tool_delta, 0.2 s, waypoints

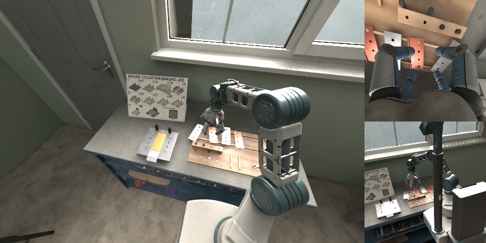R 169 627 511, 0 100 0, -70 -1 71, 74, tips 0 -46 157, 46 0 157, 0 46 158, -46 0 157. Base. Camera 728, 0 74 67, 100 0 0

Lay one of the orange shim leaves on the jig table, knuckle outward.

R469489512501501504501t500500500i500500500m500500500r500500500 B500500500
